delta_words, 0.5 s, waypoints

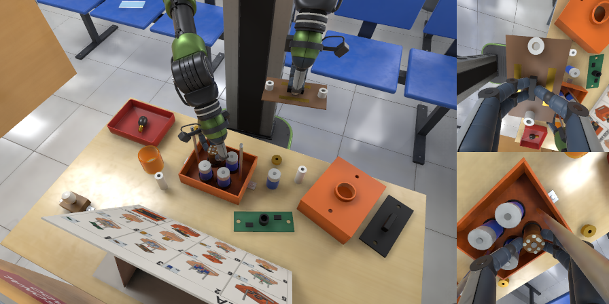R -51 628 439, -3 100 5, -55 -6 83, 25, tips 0 -22 145, 12 21 147, -12 20 147. L 154 468 511, 1 100 4, -24 4 -97, 5, tips 0 10 143, 12 -12 145, -12 -12 145. Base. Camera 693, -1 82 57, 100 2 0

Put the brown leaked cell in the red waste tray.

R left 1 up 67 close 17t500526487i500479492m500478491 L right 0 close 5t500476486i500524487m500525487 B500500500
